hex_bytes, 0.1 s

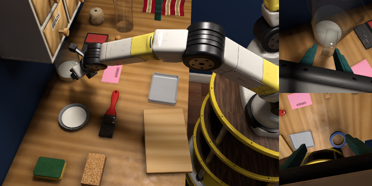R 77 609 871, 0 100 0, 14 0 99, 110. L -251 820 722, -44 79 43, 70 0 71, 47. Camera 894, 0 80 60, 100 0 0

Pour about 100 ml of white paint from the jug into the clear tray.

8008008008008008000008147FF83D800800800936
